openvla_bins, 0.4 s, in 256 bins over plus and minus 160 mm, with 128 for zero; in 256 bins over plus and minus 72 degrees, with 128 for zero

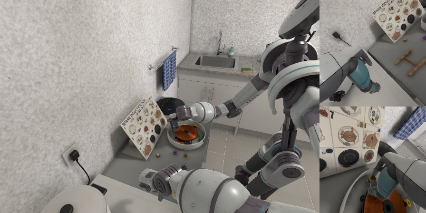R 104 165 1306, 2 82 57, -26 -54 80, 8, tips 23 37 133, 27 76 135, 9 55 82. L -35 378 778, 4 83 56, 77 33 -54, 50, tips 21 -10 153, 21 -106 155, 8 -54 93. Base. Camera 1702, -4 -83 -56

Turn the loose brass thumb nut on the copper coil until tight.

128 127 128 128 128 128 24 127 124 129 128 131 129 128 127 129 128 128 128 128 128 128 106 128 128 128 128 128 128 128 128 128 128 128 128
